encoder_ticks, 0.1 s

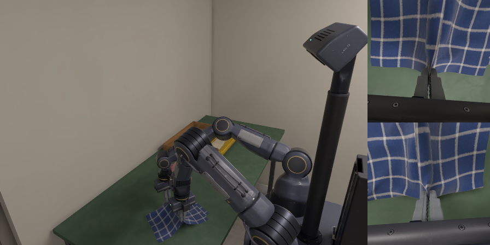R joints -4 77 25 55 -47 67 -112, 601 -17 65, -4 3 -100, 49 87 0, 3. L joints -16 56 0 98 -35 34 18, 473 55 65, 4 -2 -100, -49 -87 0, 3. Torso joints 584. Base. Camera -10 797 922, 48 -78 -40, -86 -51 -4
1997,2919,2335,2671,1514,2805,769,3,1861,2685,2048,3163,1647,2435,2247,3,584,0,0,2048

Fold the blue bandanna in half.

2011,2850,2337,2758,1529,2796,826,6,1860,2629,2069,3212,1637,2441,2229,0,583,0,0,2048
